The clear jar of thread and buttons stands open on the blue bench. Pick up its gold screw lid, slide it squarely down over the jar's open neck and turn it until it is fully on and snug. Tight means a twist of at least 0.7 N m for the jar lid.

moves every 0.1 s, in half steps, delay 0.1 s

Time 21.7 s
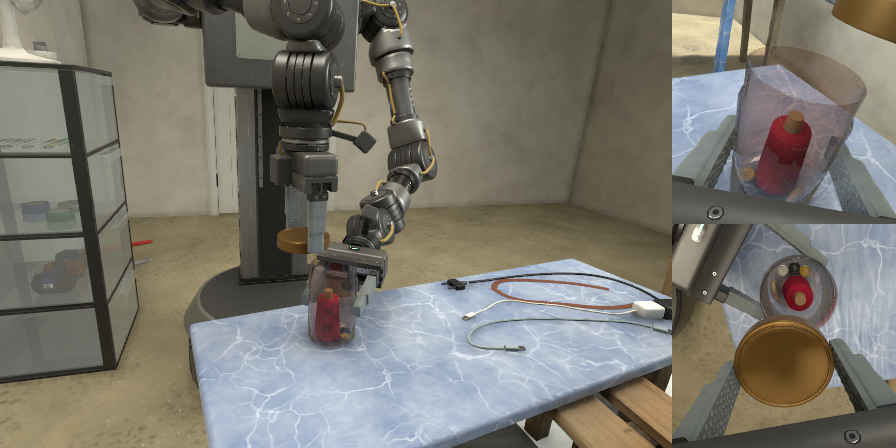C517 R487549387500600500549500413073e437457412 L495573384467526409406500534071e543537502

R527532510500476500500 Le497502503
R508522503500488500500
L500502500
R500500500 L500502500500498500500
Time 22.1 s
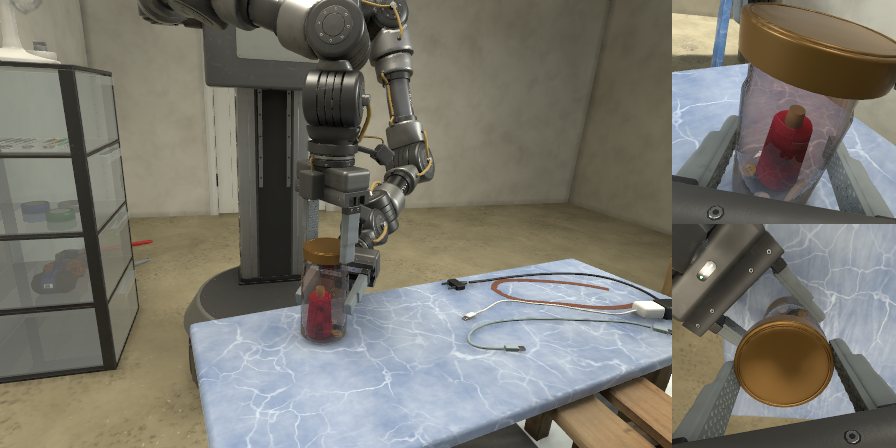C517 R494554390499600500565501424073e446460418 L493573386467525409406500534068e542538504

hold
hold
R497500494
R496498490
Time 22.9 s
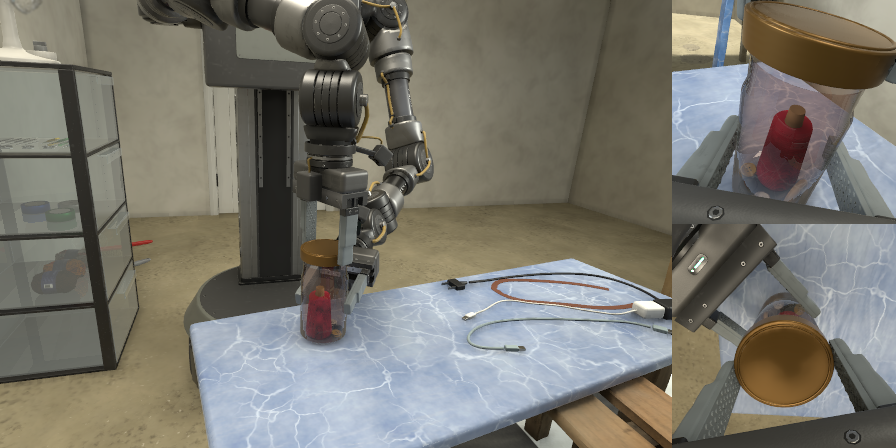C517 R493554388499600500565501424073e446460418 L492573386468525409406500533068e542538504

R500500500
hold
hold
R500502500
R501506501
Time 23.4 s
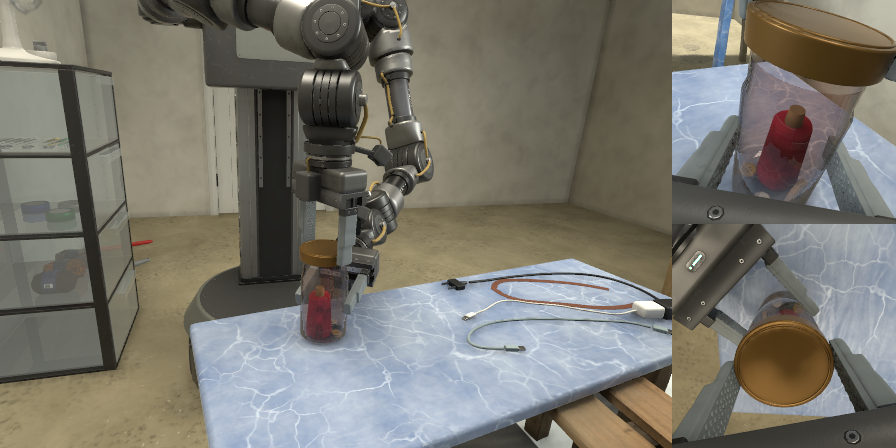C517 R493554388499600500565501424073e446460418 L492573386468525409406500533068e542538504

R501510501
R500512500
R500512500
R500512500
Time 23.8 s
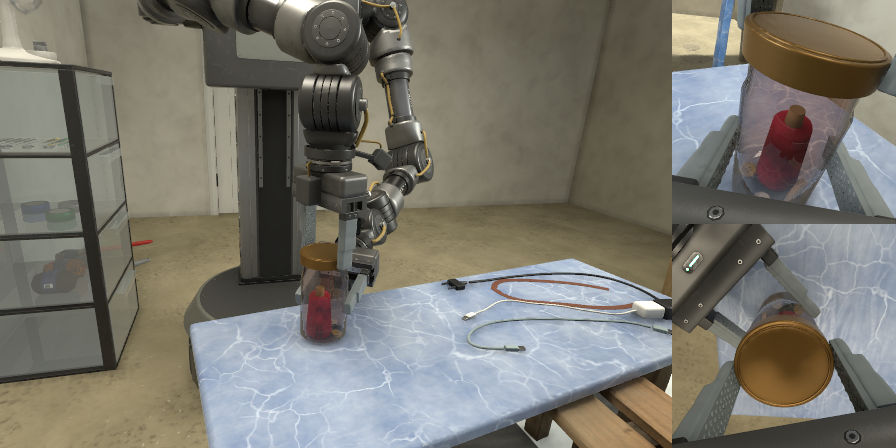C517 R493556388499600500565501424073e446462418 L492573386468525409406500533068e542538504

R500512500
R500510500
R501508501
R500500500 L500500500500500500500
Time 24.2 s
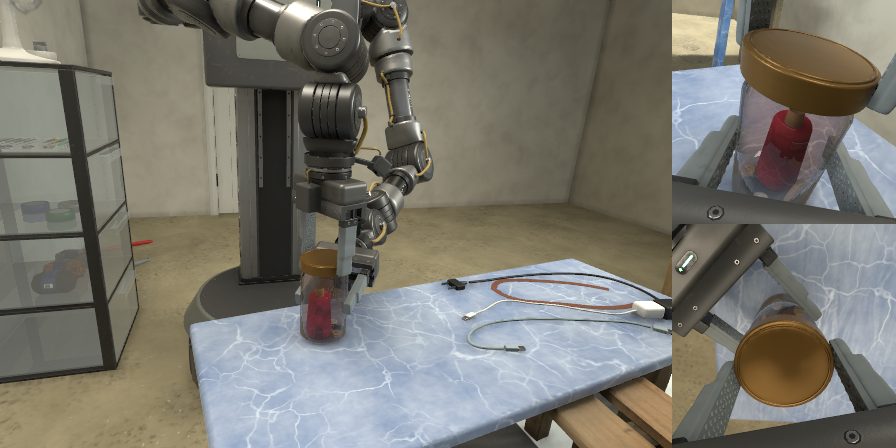C517 R493558388499600500565500424073e447463419 L492573386468525409406500533068e542538504

hold
hold
hold
hold
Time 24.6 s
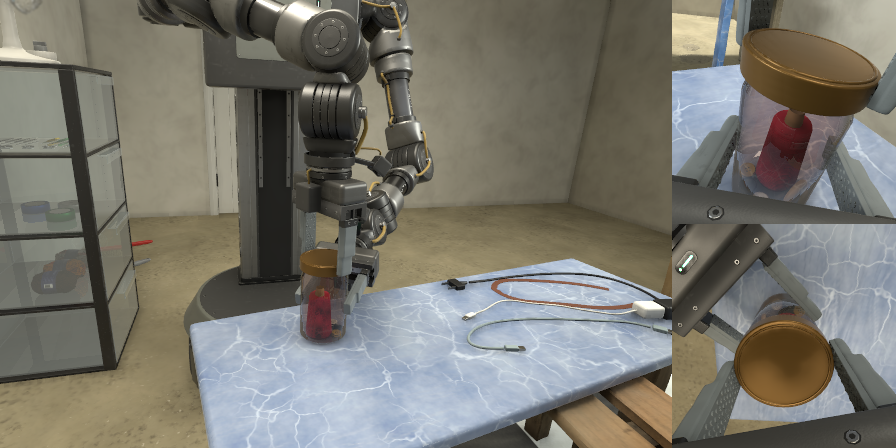C517 R493558388499600500565501424073e447463419 L492573386468525409406500533068e542538504

hold
R500502500500510500500
R500504500500538500500
R500506500500566500500
R500506500500588500500
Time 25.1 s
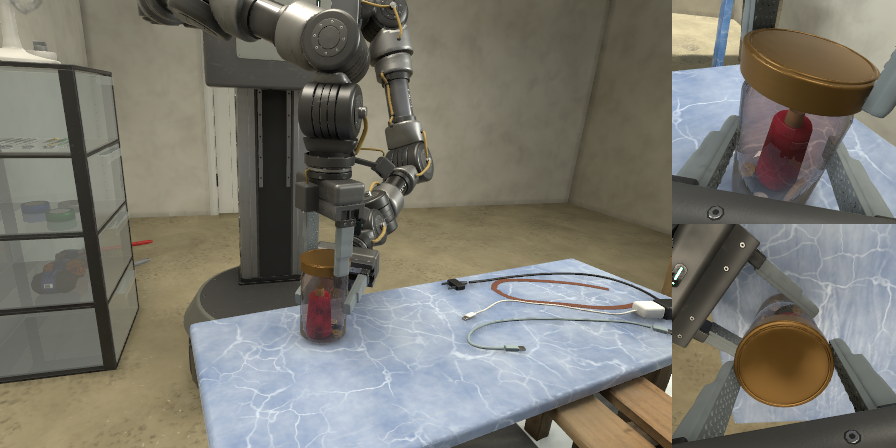C517 R493558388499600500550501413073e447464419 L492573386468525409406500533068e542538504

R500508500499598499500
R500508500499604501500
R500508500499602501500
R500508500499602501500
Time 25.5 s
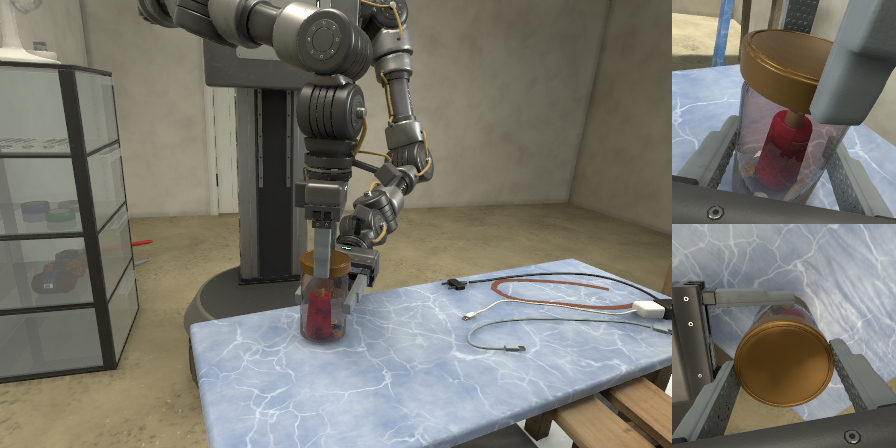C517 R493558388499600500481500402073e447468420 L492573386468525409406500533068e542538504

R500506500500602500500
R499508501499604501500
R499508501499604501500
R499506501499604501500
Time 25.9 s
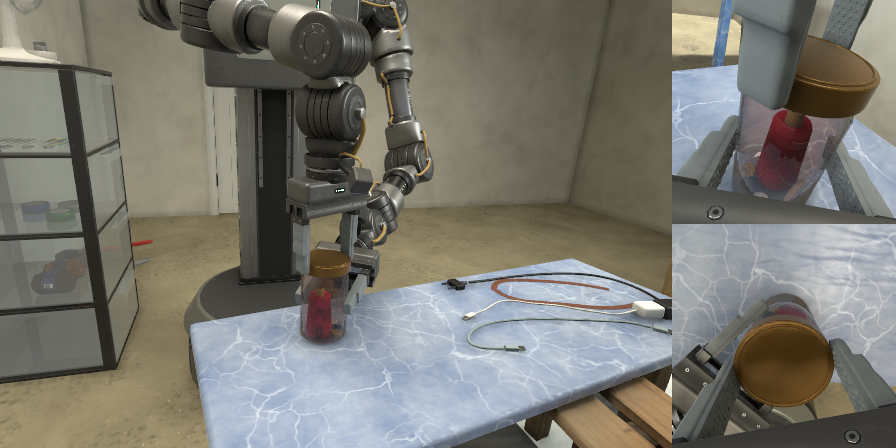C517 R493558388500600500419500441073e447470421 L492573386468525409406499533068e542538504

R499506501499602501500
R499508501499602501500
R499508501499606501500
R499508501501604501500
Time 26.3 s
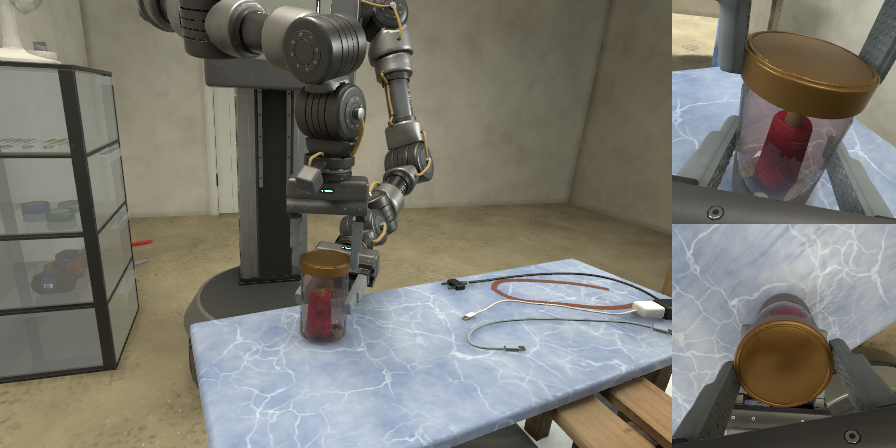C517 R493558388500600500401500513073e447473421 L492573386468525409406499533068e542538504

R499508501501604501500
R499508501499604501500
R499508501499604501500
R499506501501602501500
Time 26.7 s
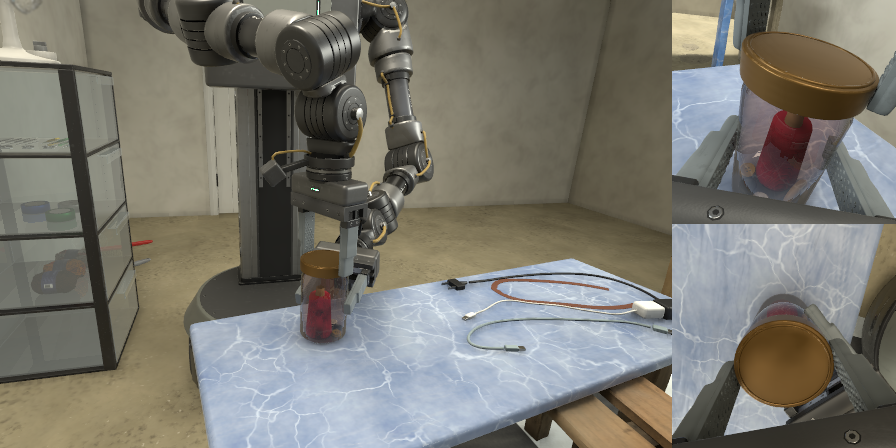C517 R493558388500600500437500577073e447474422 L492573386468525409406499533068e542538504

R499508501501602501500
R500508503500604500500
R499508501500596500500
R499508501500584500500
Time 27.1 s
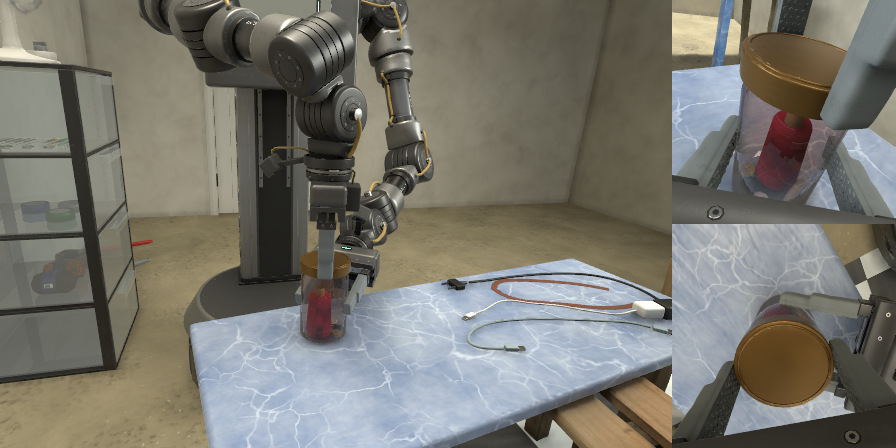C517 R493558388500600500506500600073e447476422 L492573386468525409406500533068e542538504

R499508501501568501500
R500508500501554501500
R499508501500542500500
R499508501500536500500
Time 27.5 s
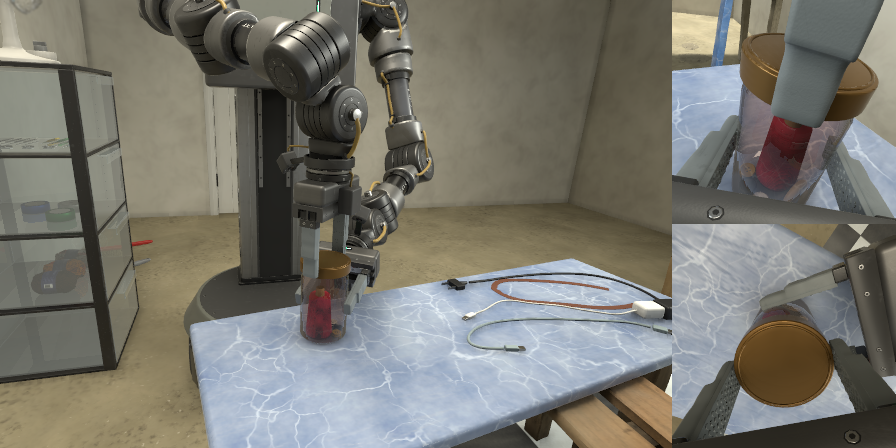C517 R493559388499600500549500587073e447476422 L492573386467525409406499534068e542538504

R499510501501532499500
R500508500500530500500
R500508500501524501500
R500510500500520500500
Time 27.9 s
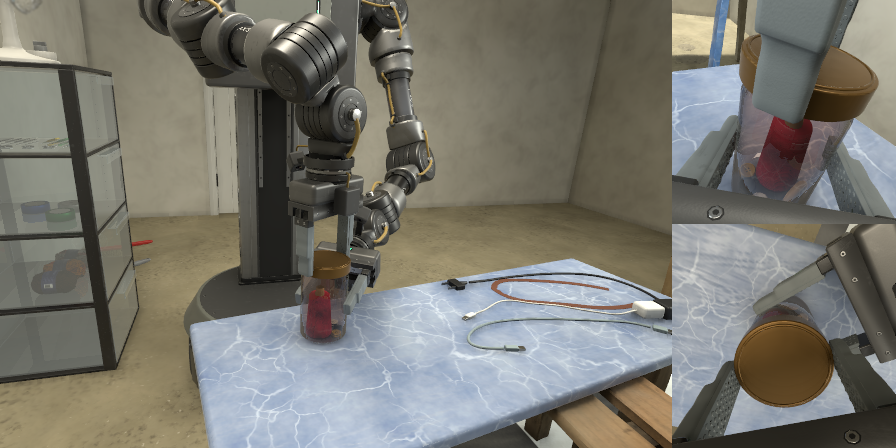C517 R493559388500600500564500577073e446478422 L492573386466525409406500535068e543537503

R500510500500516500500
R500508500501514499500
R500500500500500500500 L500500500500500500500
hold
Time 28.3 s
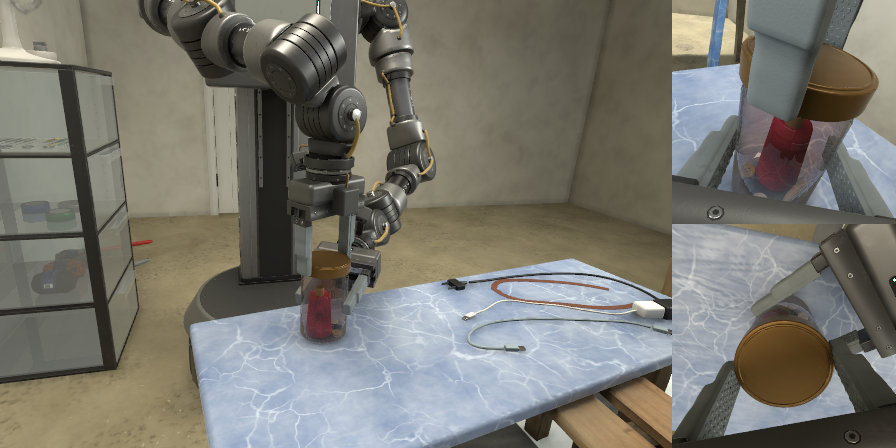C517 R493559388500600500568500574073e446478422 L492573386465525410407500536068e543537503

hold
hold
hold
R500500500500498500523
hold
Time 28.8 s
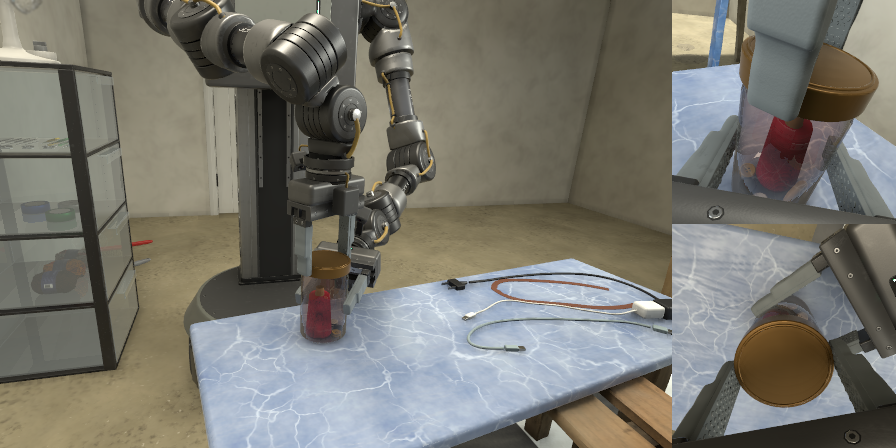C517 R493559388500600500567500574073e446478422 L492573386466525410407500536068e543537503

hold
R500500500500500500500
hold
R506488494499500499500e500486497
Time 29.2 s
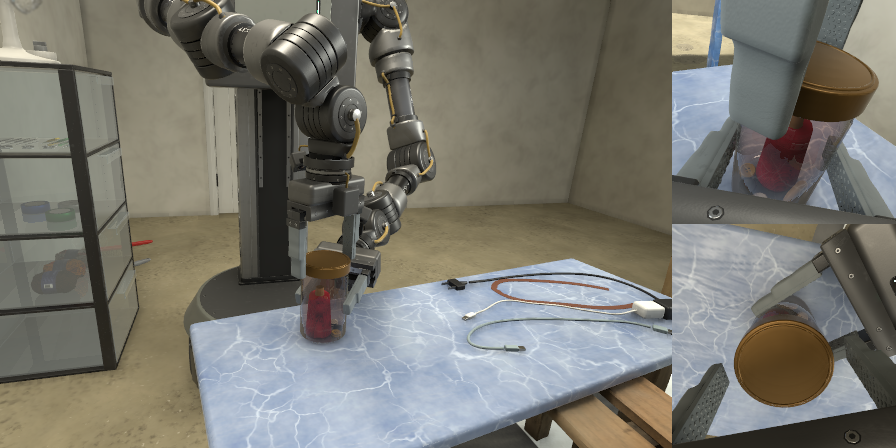C517 R493559388500600500567500574096e446478422 L492573386465525410407500536068e543537503

R503478497499500499504e496468487
R493472499497500494500e458474466 L509498494
R484468501494500489500e420496453 L517494486
R483464497492500483503e404504454 L523492480
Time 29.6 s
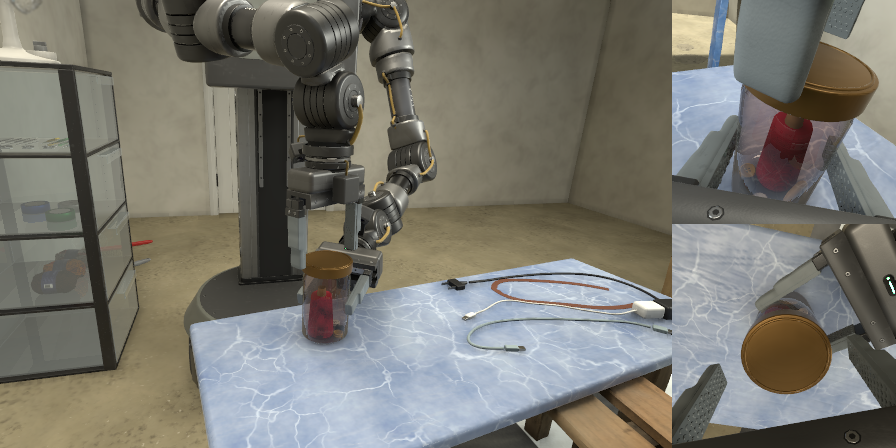C517 R493554388503600497567500574100e443474419 L494573385465525410407500536068e543537503

R476458493487500476500e387500454 L541492468
R466454491483500472503e367498457 L564492451500498500500
R453458490482500470500e356492466 L577494441
R448466490482500467500e357496478 L577498441
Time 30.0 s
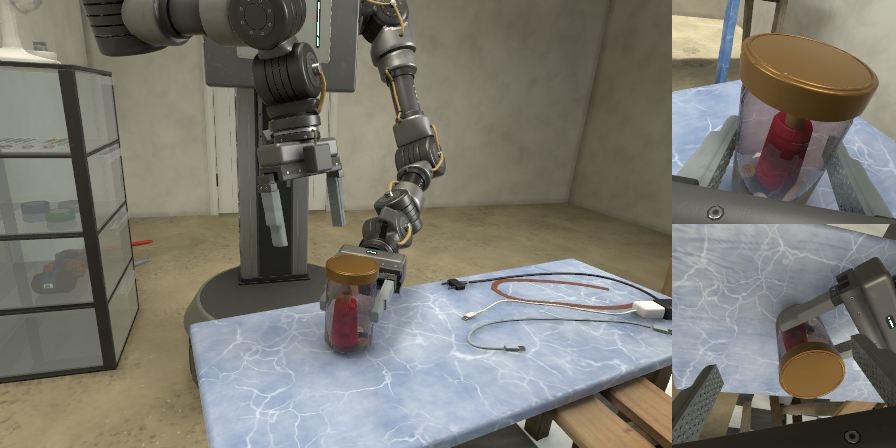C517 R487545386520597487567496574106e418474409 L504572377466525409406500535068e547534497

R449474491483498469500e366508492 L575500442
R452480494485498473503 L567504448500498500500
R462486496487500479500 L552506459
R473490496493500484500 L537506472
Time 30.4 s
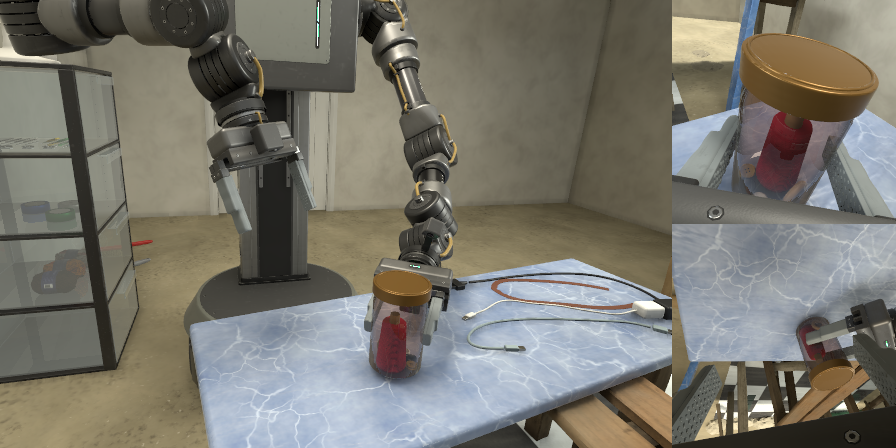C517 R476540384540588475565492575109e390475407 L519572365466525409406500535068e550527486

R486494497496500490500 L520504486
L507502496
hold
hold
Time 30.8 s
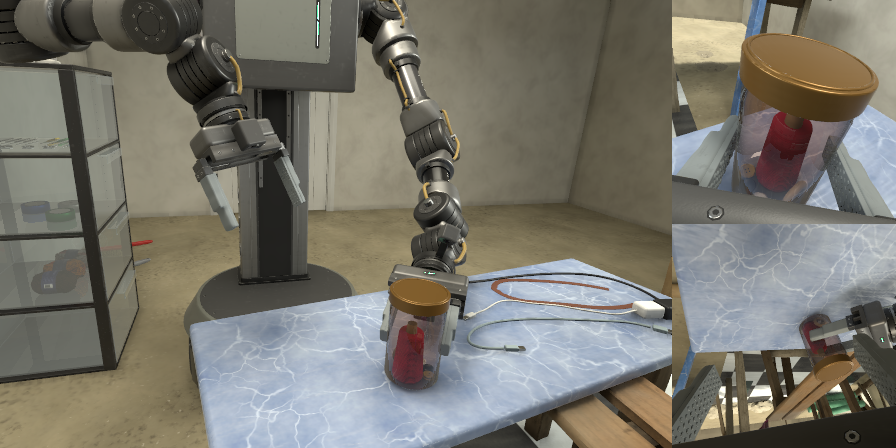C517 R473539384545585472565490575109e381477409 L523573362467525409406500534068e550524481

L500500500500500500532
hold
hold
hold
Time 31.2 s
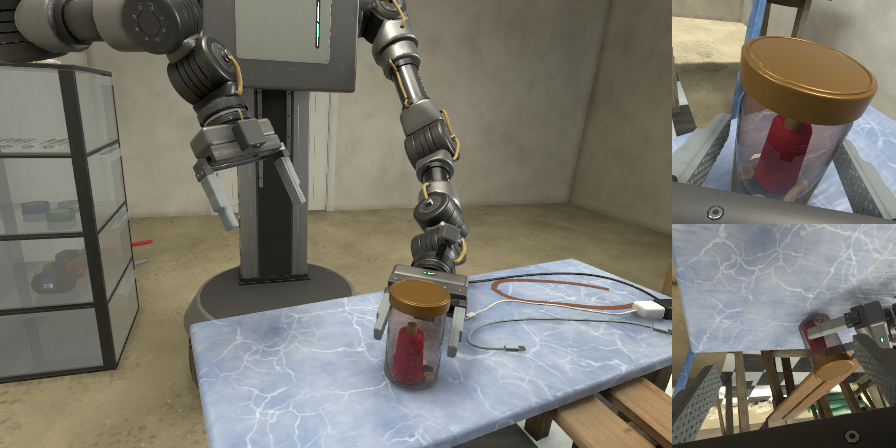C517 R473539384545585472565490575109e381477409 L523573362467525409406500534092e550524481

L500500503
L504496513
L511492528500500500504
L520484548
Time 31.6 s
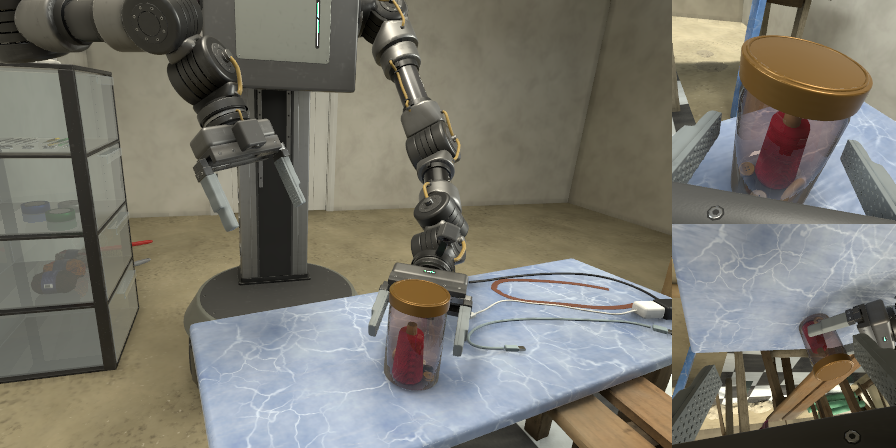C517 R473539384545585473565490575109e381477409 L523572364467525409406500534100e551525482

L522474565500500500507
L525466574
L524462572
L524458567
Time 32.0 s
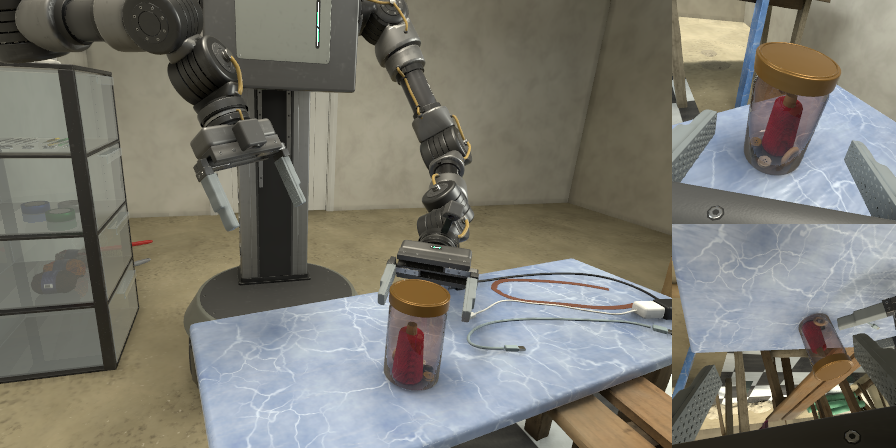C517 R473539384545585473565490576109e381477409 L528567378467526409406500534107e562528497

L521454561499502501503
L515458547
L511468531e521496535
L506482514500500500500e507500518
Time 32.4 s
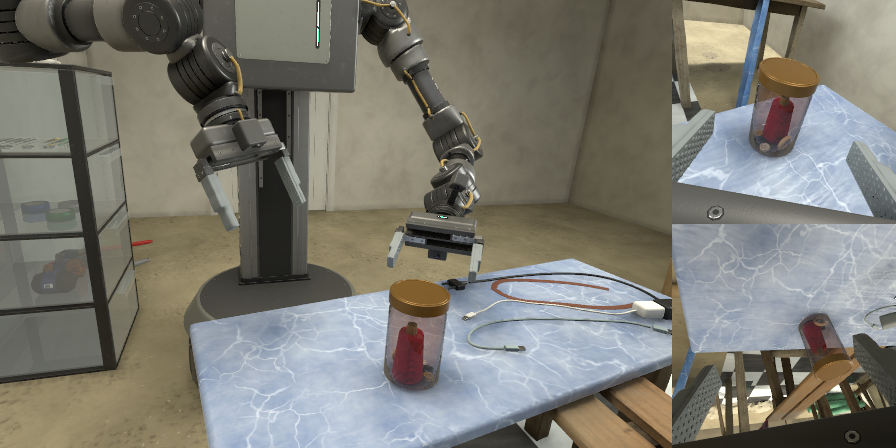C517 R473539384545585473565490576109e381477409 L532558390467525409406500535110e573527511

Le501500507
hold
hold
hold
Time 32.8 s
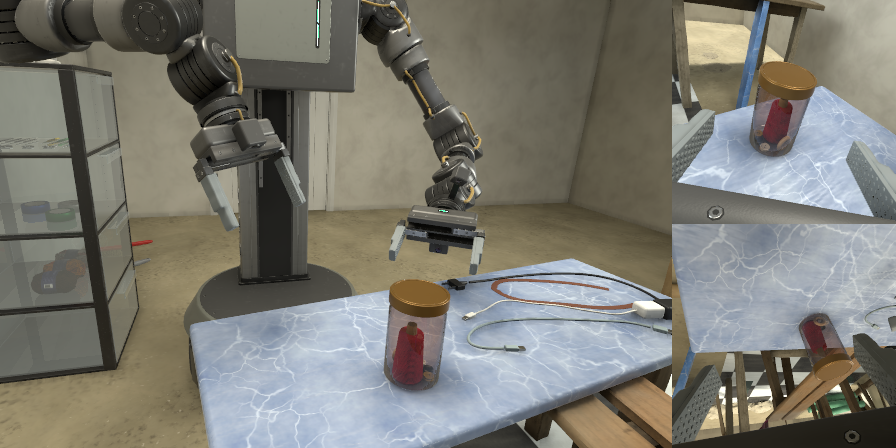C517 R473539384545585473565490575109e381477409 L533556391467525409406500534110e574527513

hold
hold
hold
hold
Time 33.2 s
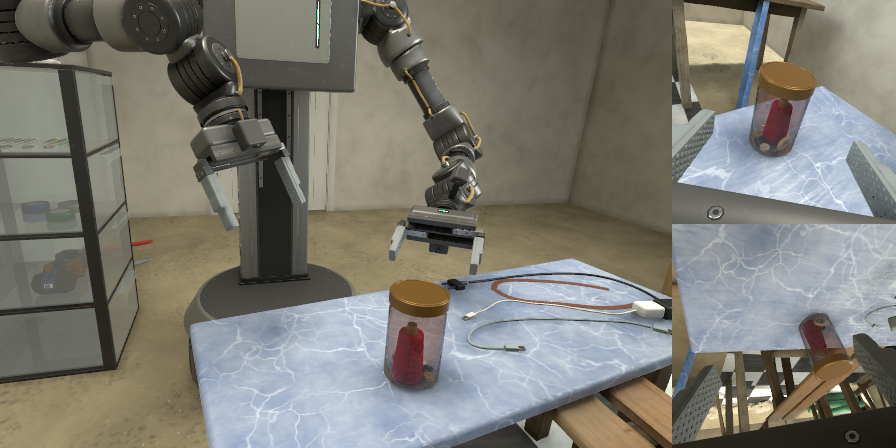C517 R473539384545585473565490575109e381477409 L533556391467525409406500534110e574527513

R500500500
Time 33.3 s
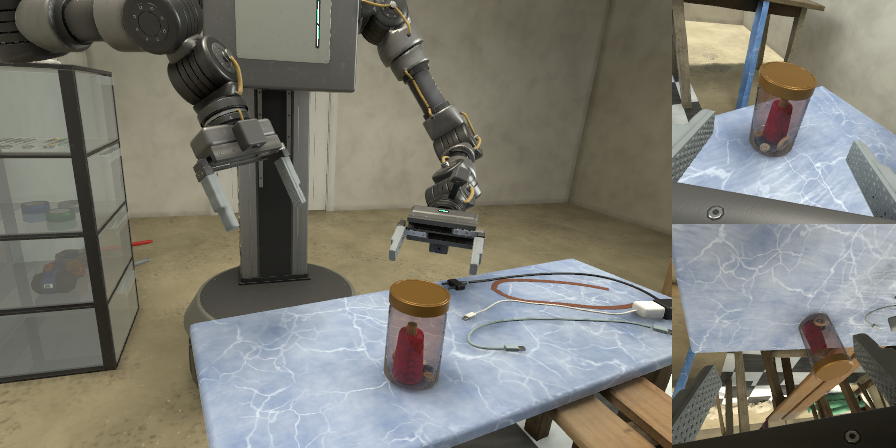C517 R473539384545585473565490575109e381477409 L533556391467525409406500534110e574527513

done
